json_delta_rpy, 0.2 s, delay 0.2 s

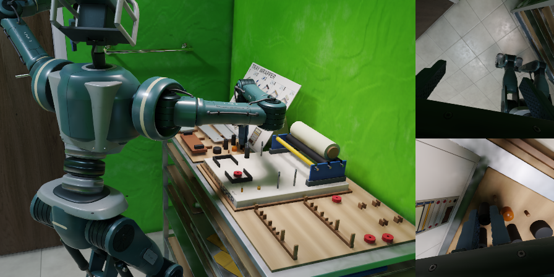R 479 -273 44, 0 0 -100, -100 0 0, 17. L 357 412 328, 0 0 -100, 0 -100 0, 110. Base. Camera -857 -905 640, 80 47 -37, 52 -86 3

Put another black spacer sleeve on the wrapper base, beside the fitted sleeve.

{"right": {"position": {"x": -0.9, "y": -1.4, "z": 15.7}, "grip": 0.08}}
